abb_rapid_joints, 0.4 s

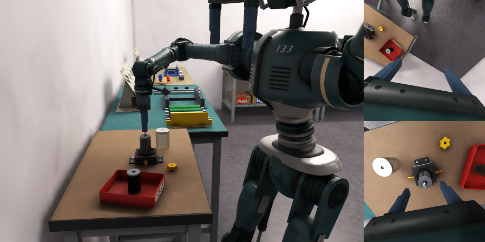R joints 92 72 -101 113 -93 81 -119, 400 -339 149, 0 0 -100, 34 94 0, 76. L joints 154 35 -120 95 -41 99 -130, 377 177 487, 0 0 -100, 0 100 0, 110. Torso joints 478. Base. Camera 744 728 527, -40 -86 -31, -91 42 0
T_ROB_R: MoveAbsJ [91.9,72.4,-101.0,113.3,-93.3,81.3,-119.0], vmax, fine, tool0;
T_ROB_R: g_MoveTo 75.9;
T_ROB_L: MoveAbsJ [153.5,35.1,-120.4,95.0,-40.7,98.8,-130.3], vmax, fine, tool0;
T_ROB_L: g_MoveTo 110.0;
Set_torso [478.0];
Set_base [0.0,0.0,0.0];

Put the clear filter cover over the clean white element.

T_ROB_R: MoveAbsJ [94.1,85.9,-98.4,121.0,-92.0,86.3,-125.0], vmax, fine, tool0;
T_ROB_R: g_MoveTo 85.2;
Set_base [-0.2,-0.2,0.0];
